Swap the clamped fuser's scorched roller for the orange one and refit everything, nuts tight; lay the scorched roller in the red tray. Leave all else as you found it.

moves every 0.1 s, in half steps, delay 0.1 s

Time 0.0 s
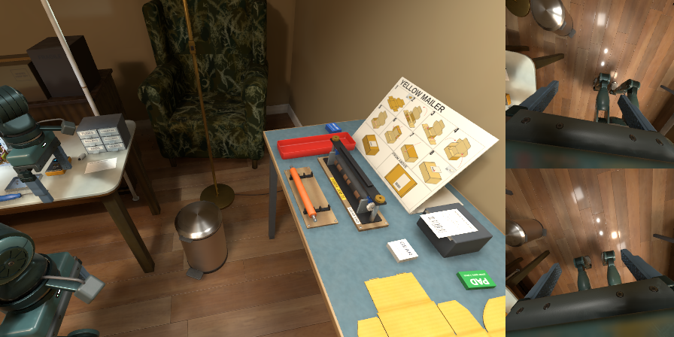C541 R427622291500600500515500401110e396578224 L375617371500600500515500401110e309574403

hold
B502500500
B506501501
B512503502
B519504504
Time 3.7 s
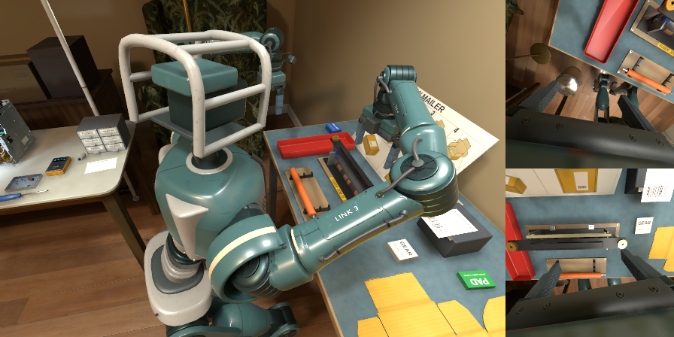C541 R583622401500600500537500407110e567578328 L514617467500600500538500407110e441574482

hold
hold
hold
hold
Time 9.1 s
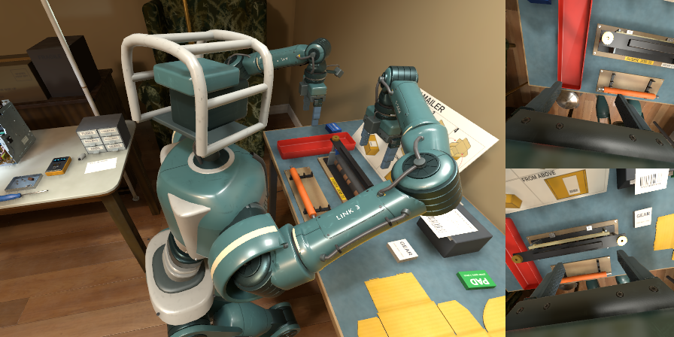C541 R583623400500600500515500401092e568577328 L549623455500600500512500401094e484591489

R500506487500592500460 L585532503500494500460
R502508486500594500460 L581532503500494500460
R502506486500594500465 L564524501502494499463
R502506486500594500500e488478486 L544516502
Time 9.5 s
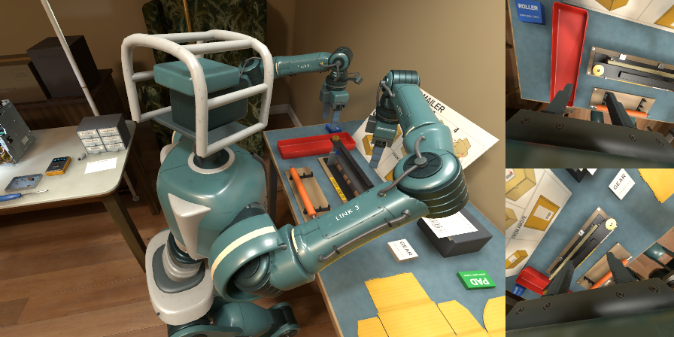C541 R584624397500600500449500414056e567574325 L566630455499600500517500401058e497593483

R500506487500596500500e485476488 L523508501501498497500
R499506485500596500500e486480487
R502506486500594500500e487482489
R502504486500594500500e485480490
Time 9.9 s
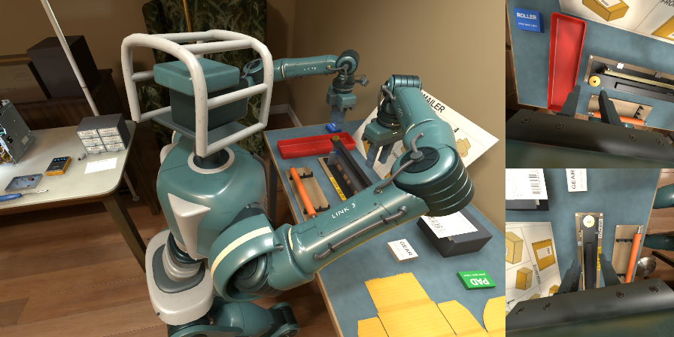C541 R584625394500600500405500469035e564570322 L571631456500600500518500402034e502594481

R500506487500594500500e484480490
R502506486500594500500e482480491
R502506486500596500500e481478494
R500506487500596500500e479478495
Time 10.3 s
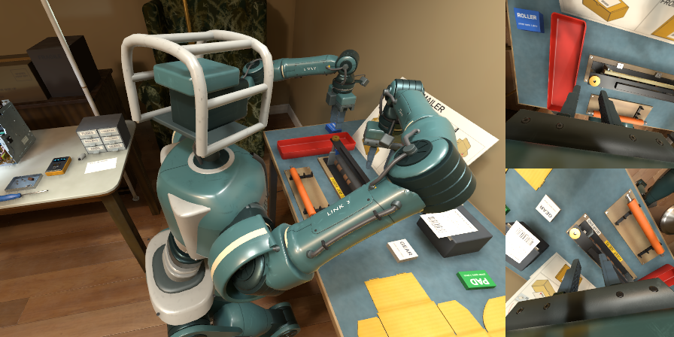C541 R584627391500600500408500539035e560566320 L570631456500600500518500402034e501594481

R500506487500594500500e484482495
R502506486500594500500e494492489
R502506486500594500500e502500486
R502506486500594500500e504502486
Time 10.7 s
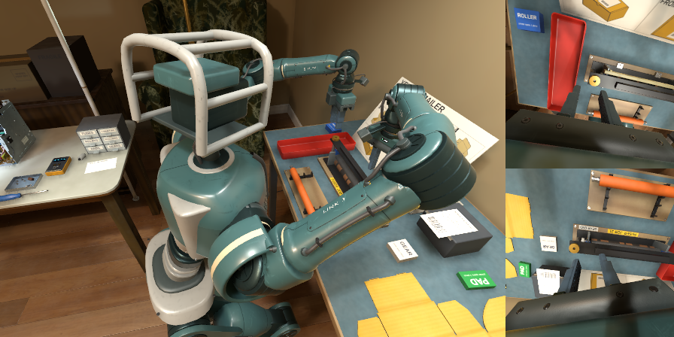C541 R584628387500600500465500594035e558562318 L570631456500600500518500402034e501593481

R502506486500594500500e504504486
R502506486500594500500e504504486
R502506486500596500500e501500488
R500506487498596501500e502502487
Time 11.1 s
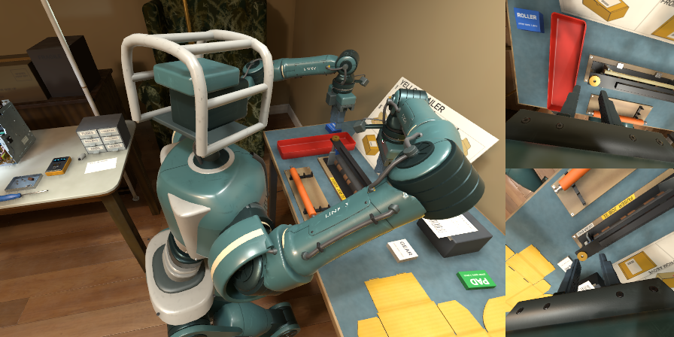C541 R584629385500600501526499596035e558563315 L570631456500600500518500402034e501594481

R500506487498592501500e504504486
R502506486500586500500e504504486
R501506488500568500500e498498492
R501504493500546500500
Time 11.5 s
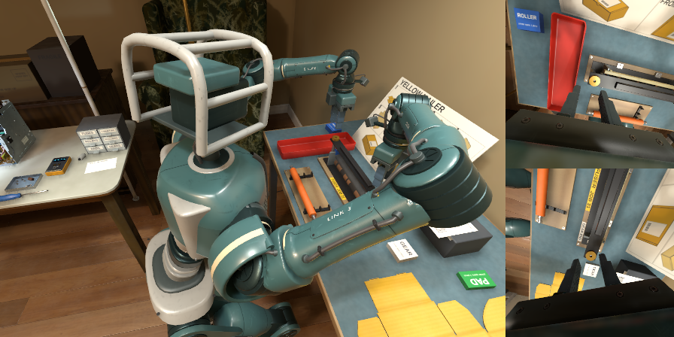C541 R584631381500600500583500555035e559563312 L570631456500600500518500402034e501593481

R501502497500524500500
R500500500
hold
hold
R504514495500522500500e511512494 L504516495500514500500
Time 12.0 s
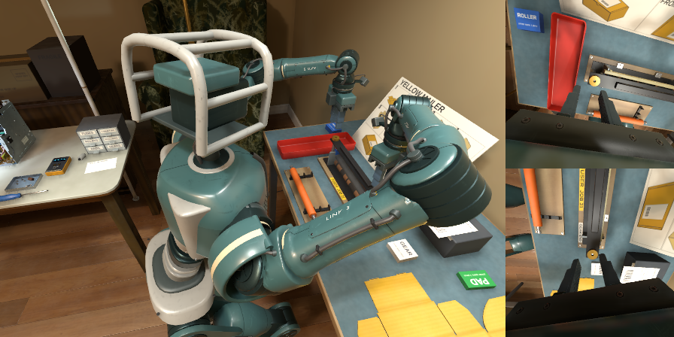C541 R584631381500600500589500546035e558562312 L570631456500600500518500402034e501593481

R508530494500544500500e514516493 L510534488500528500500
R511544492500552500500 L511546487500530500500
R511548492500552500500 L507546492502524499500
R506548495500534500500 L503542496502514499500
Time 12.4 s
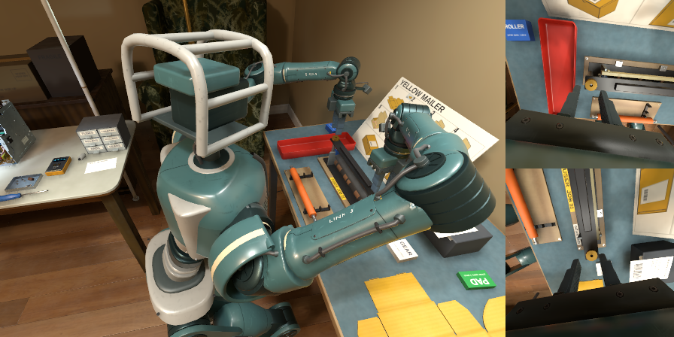C541 R586637380500600500598500521035e560564311 L572637454500600500502500400034e503596481

R502542499 L502534499e499508503
R500524500 L502518499
R500506500500500500480 L500504500500498500480
hold
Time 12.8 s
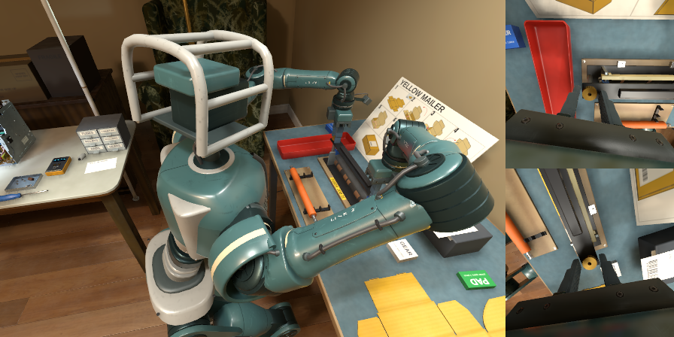C541 R587645379500600500600500507035e561566312 L572644453500600501496501400034e503599481

hold
hold
hold
hold
R500500500500450500500 L500500500500452500500
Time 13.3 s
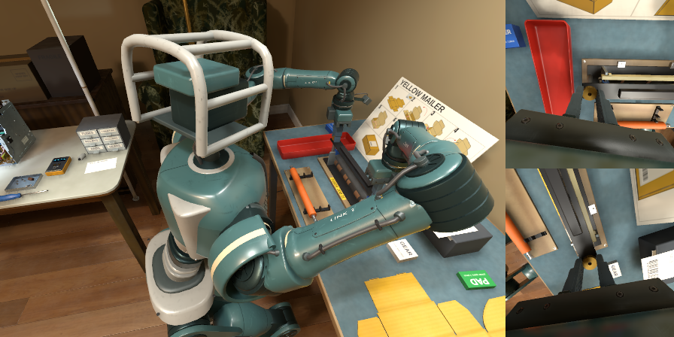C541 R586645379500600500600500506025e561566312 L572644453500600501497501400024e503599481

R502500499502402499500 L500500500497404499500
R502500499502386499500 L500500500497388499500
R502500499500386500500 L500500500499386498500e497488499
R502500499499384498500 L500500500499386498500
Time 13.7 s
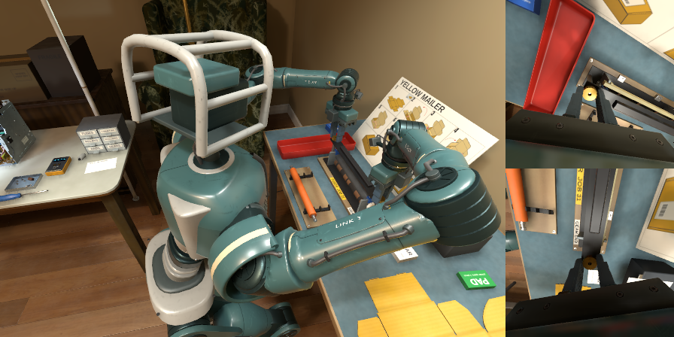C541 R586645379499600500580500560025e565571310 L572644453500600501550501414024e503598481

R502500499502384499500 L500500500497386499500
R503500501502384499500e513522491 L500500500497384499500
R503500501502386499500 L500500500499384498500
R503500501502386499500 L500500500499386498500e496484497
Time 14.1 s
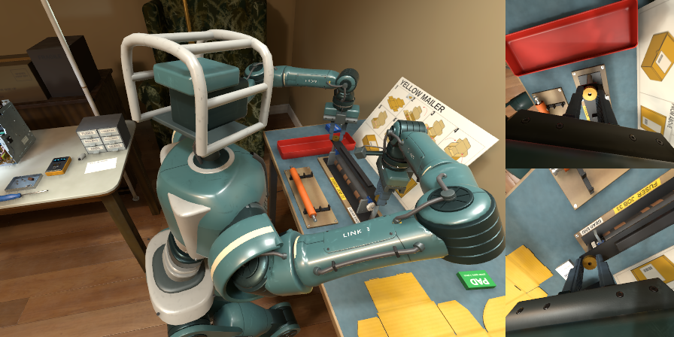C541 R586645379499600500505500600025e569576307 L572644453500600501599500483024e503596481

R503500501502384499500 L500500500499386498500
R503500501502384499500 L500500500499386498500
R503500501502384499500 L500500500500386500500
R503500501502384499500e507518496 L500500500500386500500e497484495
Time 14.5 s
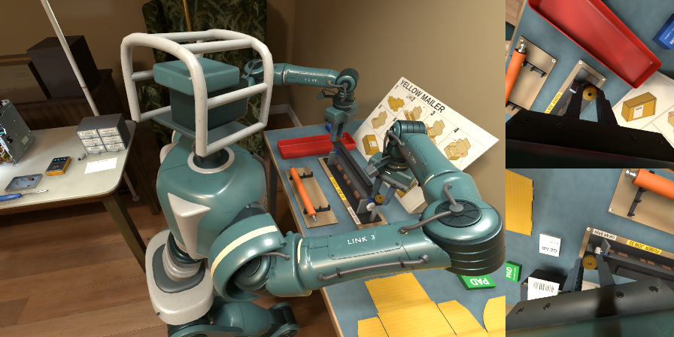C541 R586645379500600500427500569025e571582306 L572644453501600501577499564024e502593480

R501500502502384499500 L500498500497386499500
R501500502502386499500 L500498500497384499500
R501500502500386500500 L500498500498384501500
R501500502500384500500e506516499 L500498500498386501500
